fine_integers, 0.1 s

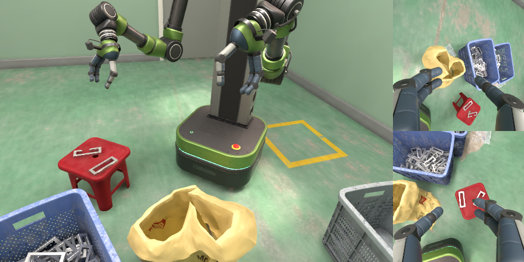R 569 -314 672, 40 -12 -91, -18 -98 5, 58, tips 0 -38 146, 12 37 147, -12 37 147. L 629 216 809, 48 -1 -88, 64 -67 36, 60, tips 0 39 145, 12 -38 146, -12 -38 146. Camera 1189 381 1053, -75 -35 -56, -45 89 5
56889,-31438,67234,29783,-2618,6338,5779,0,-3762,14566,1151,3727,14712,-1152,3727,14712,62946,21552,80885,26143,11507,6708,5957,0,3875,14524,1151,-3792,14641,-1152,-3791,14640

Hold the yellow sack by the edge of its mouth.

56959,-31451,64656,29782,-2618,6340,5781,0,-3790,14568,1152,3727,14718,-1151,3727,14718,63030,21537,78212,26139,11509,6715,5996,0,3877,14519,1152,-3826,14644,-1151,-3826,14644
